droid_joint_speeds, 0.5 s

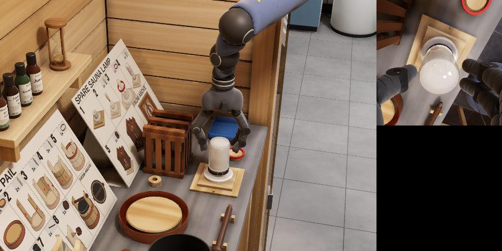R joints 121 29 -125 105 -64 21 -48, 761 -155 129, 0 1 -100, -86 -51 0, 63, tips 0 -44 177, 15 42 178, -15 42 178. Torso joints 532. Base. Camera 219 1205 1062, 36 -78 -52, -90 -43 2

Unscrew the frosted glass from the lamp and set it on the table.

[-0.12, 0.05, 0.18, -0.02, -0.17, -0.07, 1.78, 0.58, 0.000, 0.000, 0.000, 0.000, 0.000, 0.000, 0.000, 0.000, 0.000, 0.001, 0.000, 0.000, 0.000]
